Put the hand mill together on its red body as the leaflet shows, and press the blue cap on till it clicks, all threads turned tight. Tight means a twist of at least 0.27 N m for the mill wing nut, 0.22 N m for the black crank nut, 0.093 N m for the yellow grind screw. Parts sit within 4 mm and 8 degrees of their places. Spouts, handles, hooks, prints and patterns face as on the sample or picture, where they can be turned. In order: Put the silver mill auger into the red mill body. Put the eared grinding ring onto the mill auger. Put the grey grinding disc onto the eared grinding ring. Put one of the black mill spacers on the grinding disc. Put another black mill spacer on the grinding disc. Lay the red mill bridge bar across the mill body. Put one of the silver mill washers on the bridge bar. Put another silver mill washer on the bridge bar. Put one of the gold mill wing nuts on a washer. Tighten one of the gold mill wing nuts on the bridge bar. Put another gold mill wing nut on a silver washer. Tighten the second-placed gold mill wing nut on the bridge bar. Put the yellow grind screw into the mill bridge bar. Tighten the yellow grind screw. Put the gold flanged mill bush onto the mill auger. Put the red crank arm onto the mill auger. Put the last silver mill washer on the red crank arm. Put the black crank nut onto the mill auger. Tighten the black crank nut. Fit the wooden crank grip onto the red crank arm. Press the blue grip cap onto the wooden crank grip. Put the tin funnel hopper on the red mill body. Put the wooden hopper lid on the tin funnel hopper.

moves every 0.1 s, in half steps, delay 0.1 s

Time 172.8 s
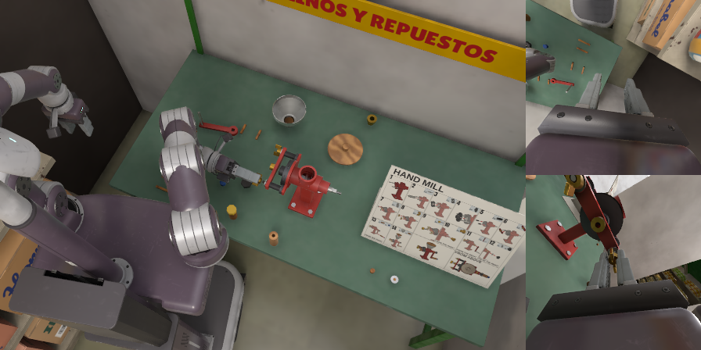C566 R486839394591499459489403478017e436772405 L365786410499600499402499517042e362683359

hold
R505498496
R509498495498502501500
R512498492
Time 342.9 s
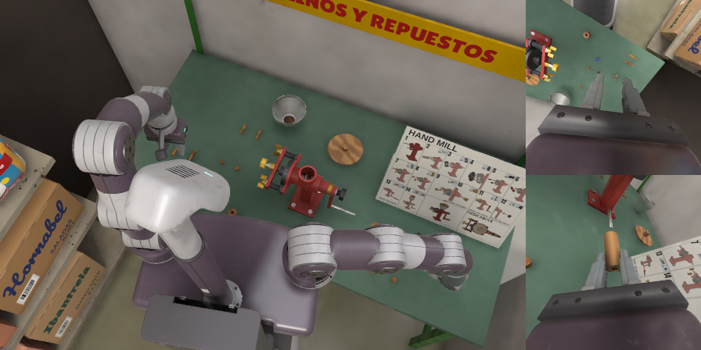C566 R581863363435535567531431565025e595779322 L430785396498600498401498514034e426681344

hold
hold
hold
hold
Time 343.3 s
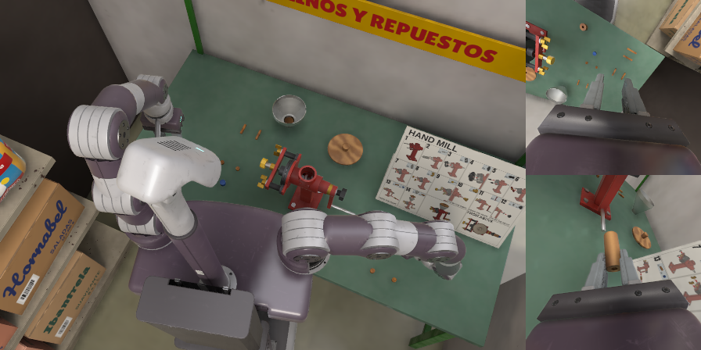C566 R580863367435534568531431565025e593779326 L429784400498600499401498514034e424681349

L495502510500500500500
L495502506
hold
hold
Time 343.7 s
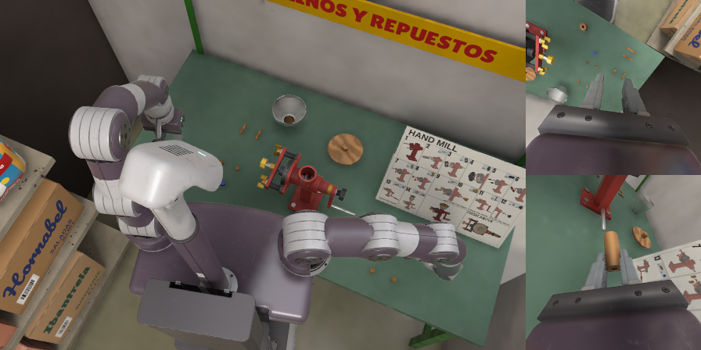C566 R580863367435534567531431565025e593779327 L429784401498600499401498514034e424681349

hold
hold
R496506501499502498500
R494516502499504496500
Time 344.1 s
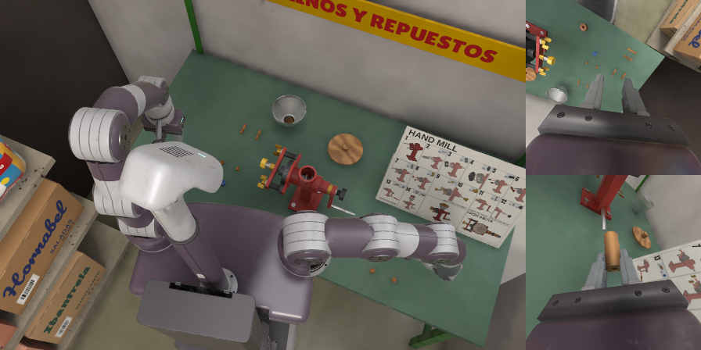C566 R580863367435534568531431565025e593779327 L429784400498600499401498514034e424681349

R485522505
R475522508
R470516511501498502500
R470508511499498504500
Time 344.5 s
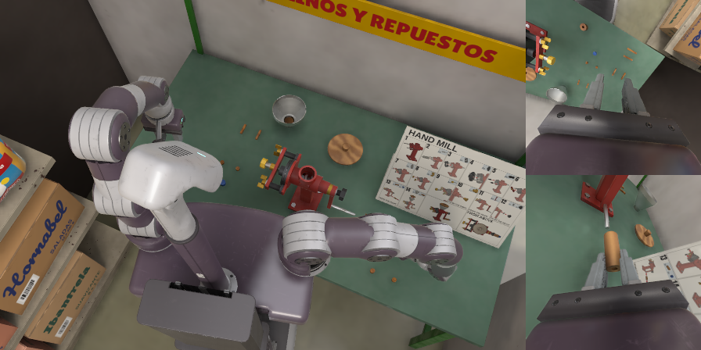C566 R577867368436535568531430565025e592782327 L429784400498600499401498514034e424681349

R481500506499498503500
hold
hold
hold
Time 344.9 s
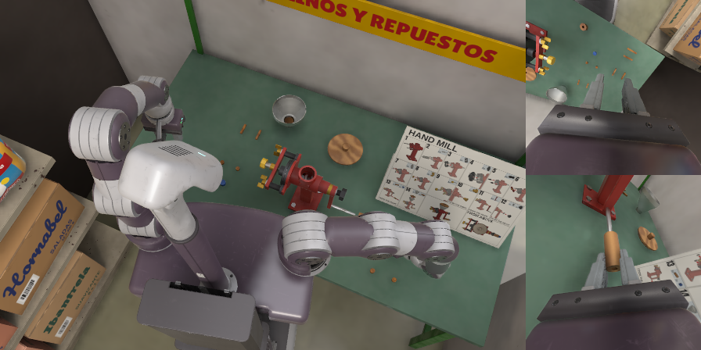C566 R574868370435535567531431566025e592782329 L429784400498600499401498514034e424681349

R496498501
R492498502
R490498503
R490498503
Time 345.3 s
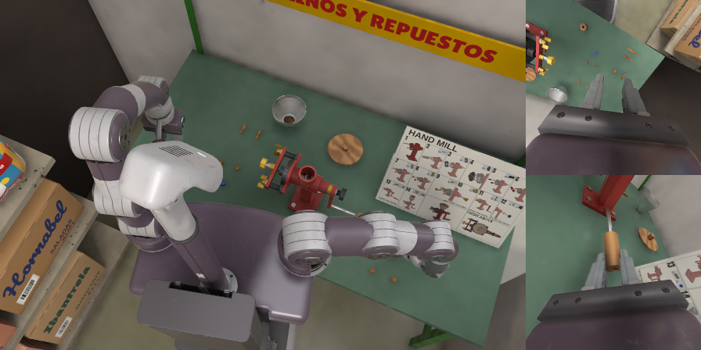C566 R573868370435534567531431566025e592782329 L429784400498600499401498514034e424681349

R489498504
R489496504
R489496504
R489498504
